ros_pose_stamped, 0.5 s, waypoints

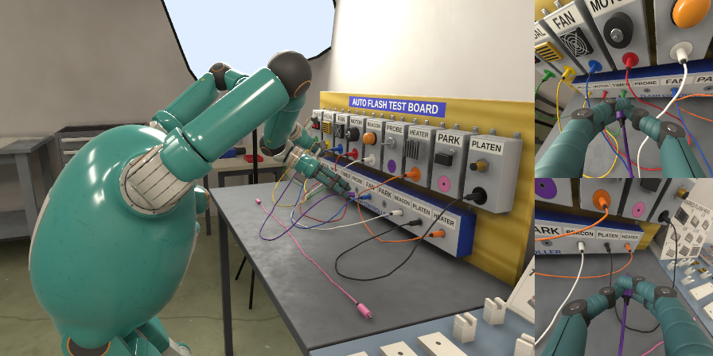R 538 -123 171, 71 -48 -52, -32 -87 36, 0, tips 0 -7 143, 12 0 143, -12 16 147. L 607 165 221, 78 34 -53, 16 -92 -36, 0, tips 0 8 144, 12 1 143, -12 -15 147. Base. Camera 44 -977 462, 30 92 -25, 95 -31 -2
right_pose: {position: {x: 0.5382, y: -0.1230, z: 0.1705}, orientation: {x: 0.870, y: -0.068, z: 0.424, w: 0.241}}
right_gripper: {position: 0.0000}
right_thumb: {thumb_x: 0.0000, thumb_y: -0.0069, thumb_z: 0.1431}
right_index: {index_x: 0.0115, index_y: -0.0003, index_z: 0.1431}
right_middle: {middle_x: -0.0115, middle_y: 0.0161, middle_z: 0.1474}
left_pose: {position: {x: 0.6069, y: 0.1649, z: 0.2210}, orientation: {x: -0.875, y: 0.011, z: -0.441, w: 0.200}}
left_gripper: {position: 0.0000}
left_thumb: {thumb_x: 0.0000, thumb_y: 0.0075, thumb_z: 0.1439}
left_index: {index_x: 0.0115, index_y: 0.0007, index_z: 0.1428}
left_middle: {middle_x: -0.0115, middle_y: -0.0154, middle_z: 0.1471}
base: {forward: 0.0000, left: 0.0000, turn_left: 0.000}

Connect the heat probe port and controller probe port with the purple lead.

right_pose: {position: {x: 0.6012, y: -0.0595, z: 0.2105}, orientation: {x: 0.870, y: 0.068, z: 0.458, w: 0.171}}
right_thumb: {thumb_x: 0.0000, thumb_y: 0.0066, thumb_z: 0.1361}
right_index: {index_x: 0.0115, index_y: -0.0061, index_z: 0.1402}
right_middle: {middle_x: -0.0115, middle_y: -0.0020, middle_z: 0.1406}
left_pose: {position: {x: 0.6513, y: 0.1398, z: 0.1810}, orientation: {x: -0.865, y: 0.135, z: -0.465, w: 0.132}}
left_thumb: {thumb_x: 0.0000, thumb_y: -0.0133, thumb_z: 0.1317}
left_index: {index_x: 0.0115, index_y: 0.0134, index_z: 0.1352}
left_middle: {middle_x: -0.0115, middle_y: 0.0128, middle_z: 0.1335}
base: {forward: 0.0000, left: -0.0002, turn_left: 0.000}
